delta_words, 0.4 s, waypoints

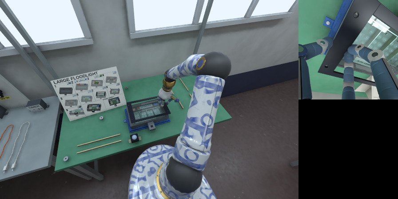R 90 705 543, -12 99 -3, -95 -12 -29, 18, tips 0 -37 146, 6 4 146, -5 4 147. Base. Camera 1605, 0 77 64, 100 0 0

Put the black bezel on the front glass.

R left 9 near 2 tipaway 0 open 3t500518495i480488485m521486483 B500500500
